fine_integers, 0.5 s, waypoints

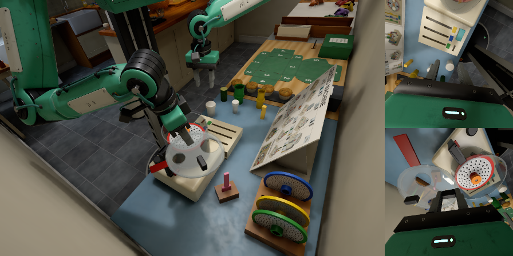R 463 -133 272, 6 24 -97, -98 22 -1, 33. L 268 85 258, 0 0 -100, -85 -52 0, 46. Base. Camera 778 -278 628, -64 34 -69, 58 81 -13
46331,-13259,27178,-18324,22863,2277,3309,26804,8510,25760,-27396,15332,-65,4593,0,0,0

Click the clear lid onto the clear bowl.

38135,-11874,27255,-22348,19447,2896,29,26795,8505,25767,-27392,15330,-73,4593,4,-2,1
